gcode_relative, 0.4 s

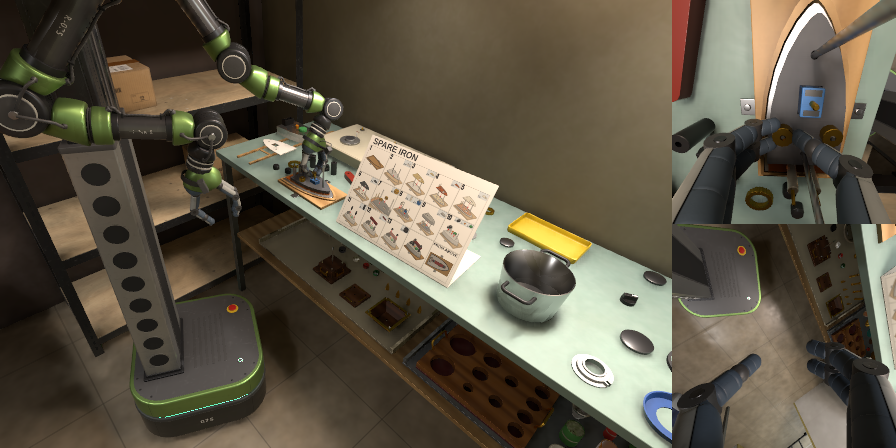R 162 -217 164, 31 1 -95, 95 4 31, 49, tips 0 -34 146, 12 32 147, -12 32 147. L 507 140 55, 1 0 -100, -93 -38 -1, 13, tips 0 16 144, 12 -13 146, -12 -14 146. Base. Camera 152 -1129 775, 27 76 -59, 95 -31 4

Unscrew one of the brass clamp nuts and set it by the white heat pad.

T1 G91 G1 X-0.3 Y0.1 Z0.1 A0.0 B0.0 C0.0 S49.5
T2 G91 G1 X0.8 Y-0.6 Z0.1 A0.1 B0.2 C34.2 S0.1
T2 M100 (thumb) 0.0 4.6 1.1
T2 M100 (index) 0.0 -4.7 0.7
T2 M100 (middle) 0.0 -5.0 1.2
